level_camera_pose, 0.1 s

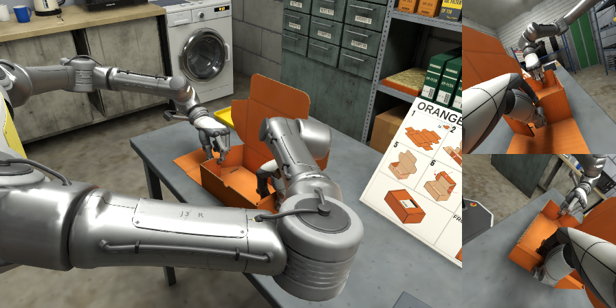R 92 619 709, 9 99 -11, -63 14 77, 10, tips 16 37 133, 25 63 135, 7 63 134, -11 47 61. L -56 616 889, 15 86 -49, -71 44 55, 0, tips 19 -45 122, 19 -62 125, 7 -48 68, -11 -47 60. Base. Camera 667, -1 55 84, 100 3 0
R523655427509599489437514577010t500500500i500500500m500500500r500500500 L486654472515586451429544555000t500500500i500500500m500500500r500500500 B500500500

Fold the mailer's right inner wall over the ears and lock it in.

R523655428507599491437511577000t503526490i498488495m499489495 L486655472515585450430545556000t497484495i506526479r500501500
